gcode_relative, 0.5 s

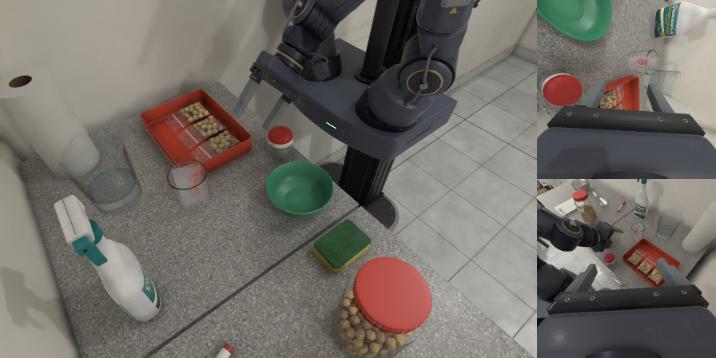R 293 -157 334, 55 60 -58, 74 -67 2, 110. L 424 61 142, 73 5 -68, 68 -15 72, 77. Camera 711 517 579, -37 -53 -77, -80 59 -2

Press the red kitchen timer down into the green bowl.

T1 G91 G1 X-0.4 Y0.1 Z0.1
T2 G91 G1 X-67.1 Y-4.4 Z-16.8 A26.7 B6.0 C-20.2 S76.5
